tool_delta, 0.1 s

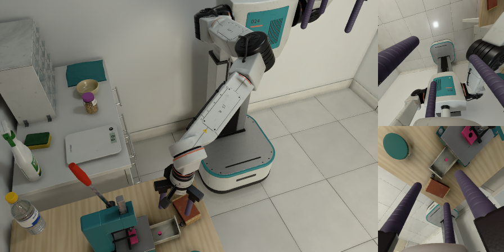R -45 845 461, -16 99 -6, -93 -17 -32, 80. L 377 397 776, 0 100 0, -95 0 -32, 116. Camera 1011, 0 73 69, 100 0 0

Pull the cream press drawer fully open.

done
